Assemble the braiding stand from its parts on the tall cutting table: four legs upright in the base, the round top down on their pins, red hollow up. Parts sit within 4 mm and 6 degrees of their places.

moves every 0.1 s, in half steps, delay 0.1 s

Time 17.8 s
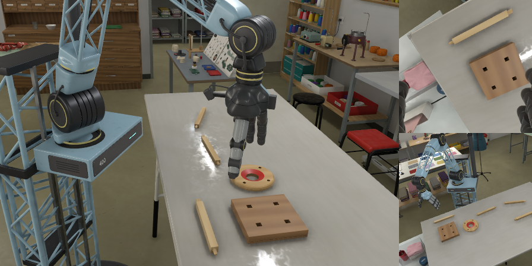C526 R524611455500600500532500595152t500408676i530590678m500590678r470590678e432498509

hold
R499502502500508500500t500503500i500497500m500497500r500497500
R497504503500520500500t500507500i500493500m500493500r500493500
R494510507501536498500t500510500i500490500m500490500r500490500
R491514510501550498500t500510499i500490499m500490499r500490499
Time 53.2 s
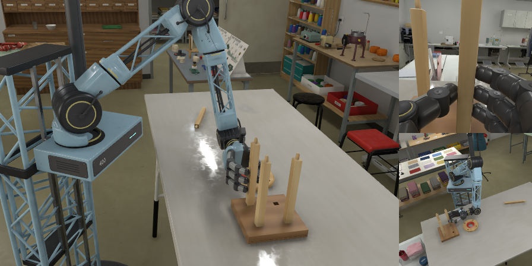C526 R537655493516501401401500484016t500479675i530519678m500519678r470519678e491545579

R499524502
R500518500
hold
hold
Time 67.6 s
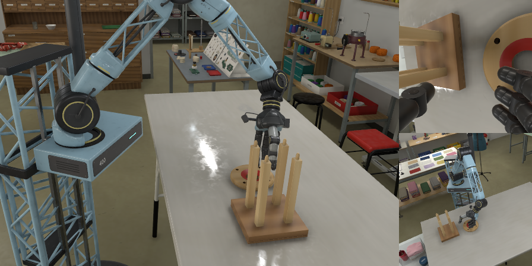C526 R557659529492581441505559580083t500445675i530552678m500552678r470552678e479523560

R505498528539572463500
R506498526538574466500
R506500526537574470500
R506500526536576474500
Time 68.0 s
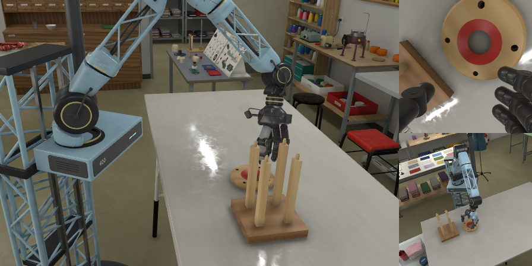C526 R559659536494595468560529575083t500445675i530552678m500552678r470552678e475518552

R504502524534576480500
R505506520531566485500
R503512513525552490500
R502518509516534494500
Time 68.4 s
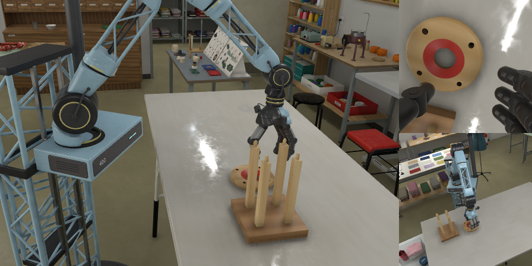C526 R560659542499600492593504537083t500445675i530552678m500552678r470552678e472515546

R501522504509520496500
R499516502
R498508499502502499500
hold
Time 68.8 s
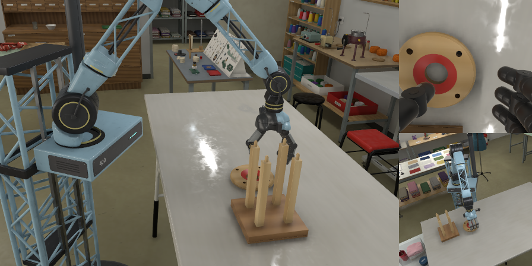C526 R561663543502600500598498520083t500445675i530552678m500552678r470552678e473516545

hold
R498512499t500502500i500498500m500498500r500498500
R497526497t500506500i500495500m500495500r500495500
R495542497
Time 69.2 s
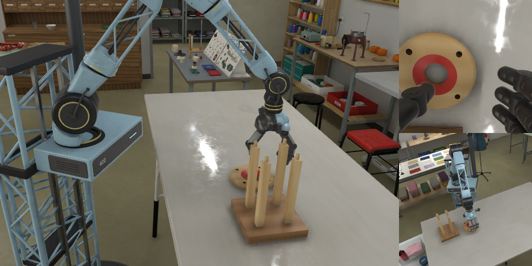C526 R560664543502600500598498520083t500445675i530552678m500552678r470552678e474516544

R495548497t500505500i500495500m500495500r500495500
R497548497t500505500i500495500m500495500r500495500e525522507
R499544498t500505500i500495500m500495500r500495500e525522509
R500534500t500505500i500495500m500495500r500495500
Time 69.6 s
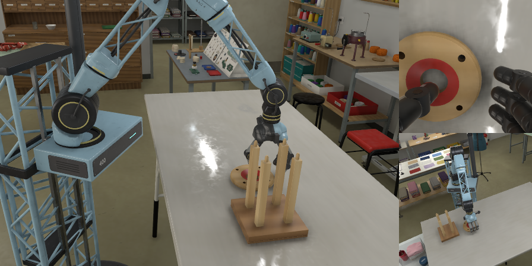C526 R559673543502600500598498520071t500451676i530546678m500546678r470546678e478520545

R498526499t500505500i500495500m500495500r500495500
R500516500t500505500i500495500m500495500r500495500
R500510500t500505500i500495500m500495500r500495500
R500506500t500505500i500495500m500495500r500495500
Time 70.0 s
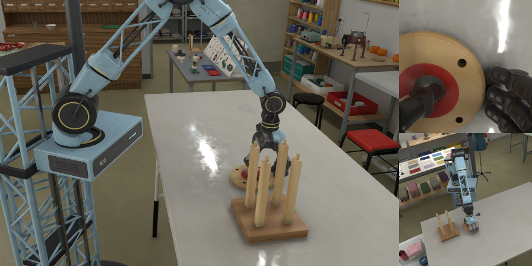C526 R559679543502600500598498520060t500457676i530540678m500540678r470540678e482523545

Rt500505500i500495500m500495500r500495500
Rt500500501i500495500m500501500r500495500
Rt500499500i500495500m500501500r500494500
Ri500495500r500494500
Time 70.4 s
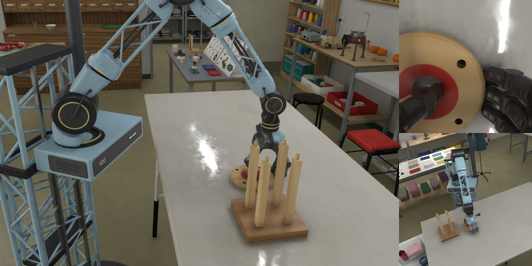C526 R559680543502600500598498520056t500459676i530534678m500538678r470534678e482523545

Ri500495500r500494500
Rt500504500i500499500m500498500r500498500
Rt500513498i500496499m500494499r500495498
Rt500521496i500492498m500490498r500491497
Rt500523494i500490497m500489497r500489496
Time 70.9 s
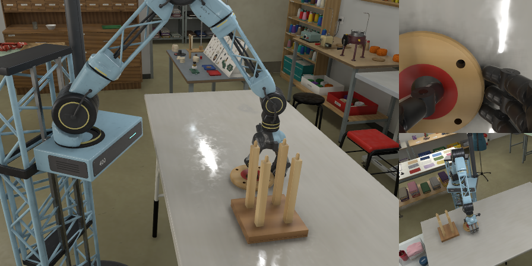C526 R559680543502600500598498520055t500459676i530531678m500537678r470531679e482523545

Ri500489497m500489498r500487497
Rt500522494i500488497m500489498
R501500498i500489497
R502488499
R502472499500502500500
R502448494500506500500
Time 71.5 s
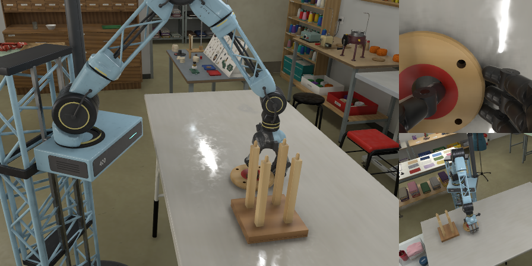C526 R560679543502600500598498520052t500461675i530530678m500536678r470530678e482523545

R502424486502512501500
R505400474502522499500
R507386465502532499500
R507380458502536499500
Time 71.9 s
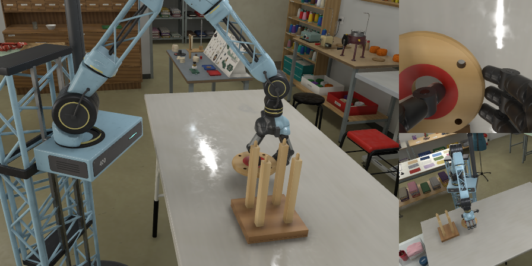C526 R560662539503600501600497508052t500461675i530530678m500536678r470530678e474516544

R505380456501538498500
R504382453501538498500
R502382453501540496500
R501384449501542496500
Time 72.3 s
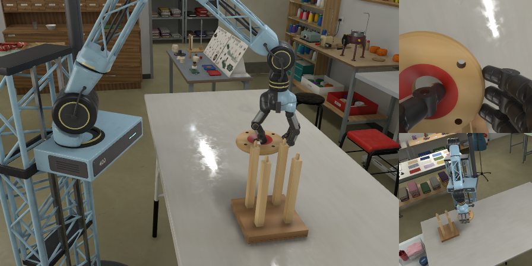C526 R561637530506600501598494480052t500461675i530530678m500536678r470530678e461508541

R500386444501544496500
R494394434503548497500
R489406423502556499500
R482430404502564501500
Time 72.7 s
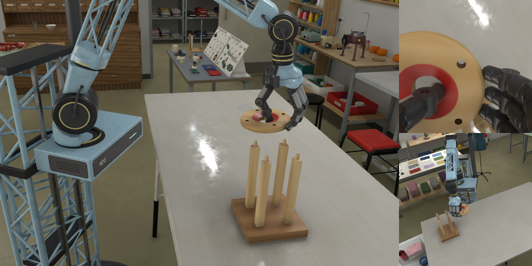C526 R561614517510600500585491448052t500461675i530530678m500536678r470530678e450502539

R476458394503570505500e498498493
R472486400504570509500
R473502412504564509500
R476512427502554509500
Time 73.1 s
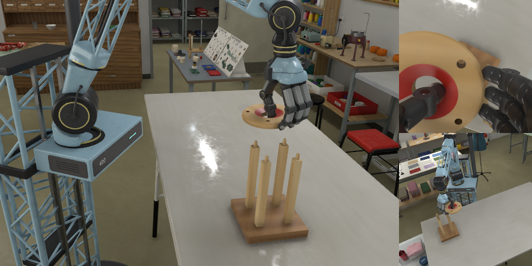C526 R555606496506600498550495414052t500461675i530530678m500536678r470530678e448501537

R480514441502544507500
R486516457500530506500
R492512469499518504500
R497508481499508502500
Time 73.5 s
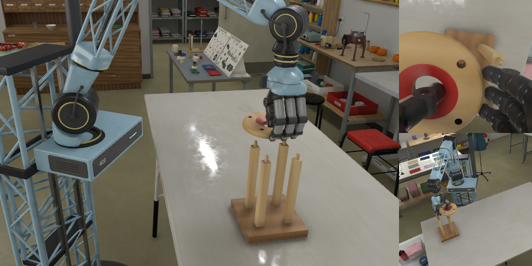C526 R552609485501600498524498403052t500461675i530530678m500536678r470530678e452503535

R499504487
hold
hold
hold
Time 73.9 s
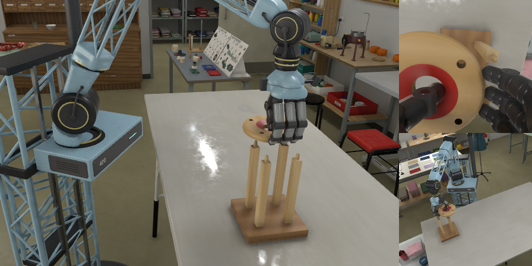C526 R551611483500600498521498402052t500461675i530530678m500536678r470530678e454504534

R501500488
R505500474
R508502461
R510504455
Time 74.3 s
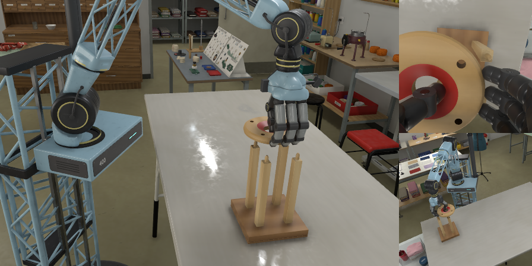C526 R552611479500600498522498402052t500461675i530530678m500536678r470530678e455504534

R511508459
R509508467
R504508478
R502510486
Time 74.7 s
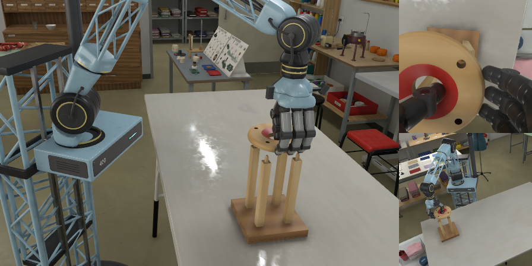C526 R554612471500600498522498402052t500461675i530530678m500536678r470530678e460507531

R500514492
R499518496
R499518498
R498516499
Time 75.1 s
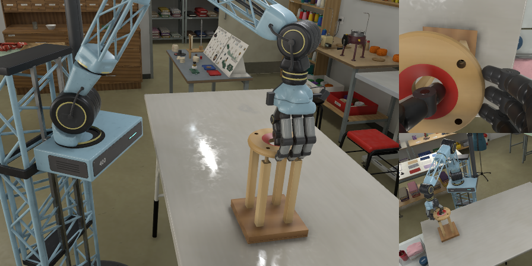C526 R554616470500600498522498402052t500461675i530530678m500536678r470530678e461508530

R500516500
R500516500
R500514500
R500512500
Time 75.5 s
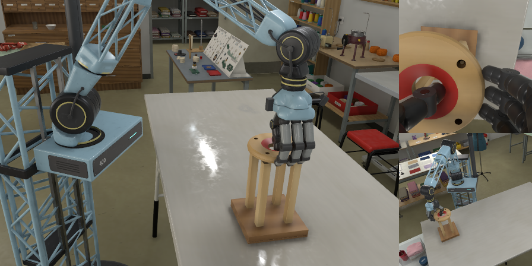C526 R554619470500600498522498402052t500461675i530530678m500536678r470530678e463508530

hold
R499502502
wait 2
Rt500517496i500491498m500492499r500490498
R500500500t500506499i500497499m500497499r500497499
Rt500499500i500501500m500501500r500501500
R500498500
Rt500499500i500501500m500501500
R500496500r500501500
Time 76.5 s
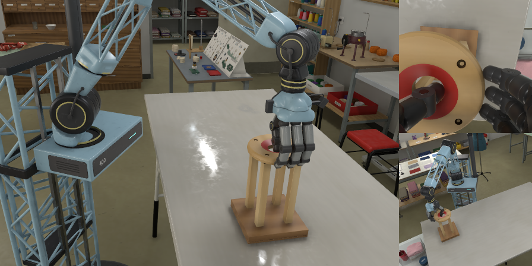C526 R554620470500600498522498402056t500459676i530532678m500538678r470532678e463509530

R500490500t500498500i500503500m500503500r500503500
R498480499t500493500i500509500m500506500r500509500
R498462499t500489500i500514500m500509500r500515500
R498446499t500488500i500515500m500511500r500515500
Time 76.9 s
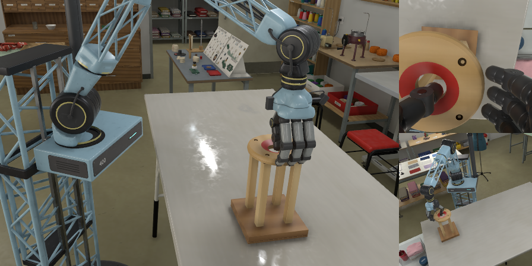C526 R554617470500600498522498402064t500455676i530537678m500542678r470538678e462508530

R496430501t500488500i500514500m500512500r500513500
R493422502t500491500i500511500m500510500r500510500
R486420507m500505500
R480424507t500498500
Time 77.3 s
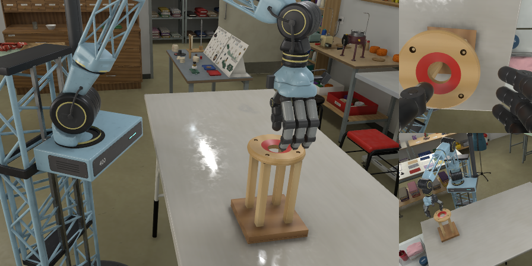C526 R553603470501600498521498402089t500443676i530554678m500555678r470553679e457505530

R475436508
R475448510t500501500
R479464509
R484478506
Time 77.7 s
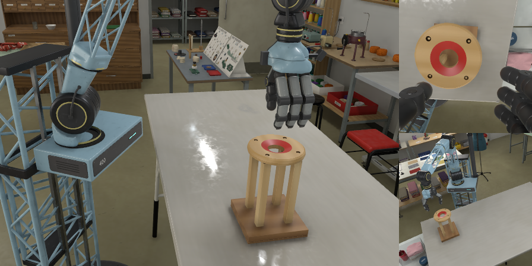C526 R548590472501600498522498402090t500442676i530555678m500555678r470555678e449501530

R493490502
hold
hold
hold
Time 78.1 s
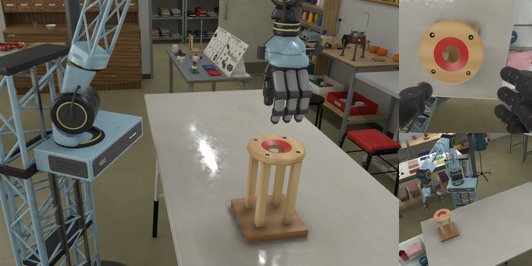C526 R547588473500600498522498402090t500442676i530555678m500555678r470555678e446500530

hold
hold
hold
hold
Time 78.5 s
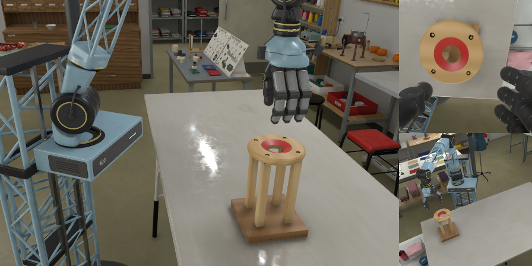C526 R547588473500600498522498402090t500442676i530555678m500555678r470555678e447500530

hold
hold
hold
hold
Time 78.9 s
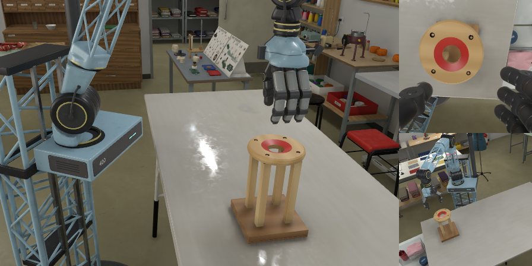C526 R547588473500600498522498402090t500442676i530555678m500555678r470555678e447500530

done
